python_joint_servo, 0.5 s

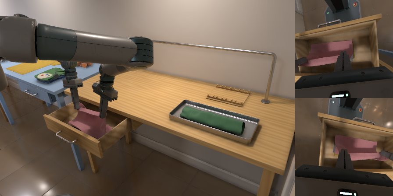R joints 73 33 -109 102 84 -59 69, 483 -109 803, -20 19 -96, 3 98 18, 2. L joints 82 27 -124 102 -90 47 -109, 473 98 798, -21 -19 -96, -2 98 -19, 2. Torso joints 807. Base. Camera -124 -915 1419, 68 55 -48, 59 -80 -8
right.servo_j([1.270, 0.570, -1.902, 1.773, 1.474, -1.037, 1.208])
right.gripper.move(0.002)
left.servo_j([1.433, 0.475, -2.172, 1.784, -1.564, 0.818, -1.901])
left.gripper.move(0.002)
torso.move(0.807)
base.move(0.000, 0.000, 0.000)

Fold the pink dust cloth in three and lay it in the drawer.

right.servo_j([1.269, 0.572, -1.902, 1.769, 1.476, -1.036, 1.203])
right.gripper.move(0.003)
left.servo_j([1.431, 0.470, -2.168, 1.772, -1.556, 0.821, -1.909])
left.gripper.move(0.003)
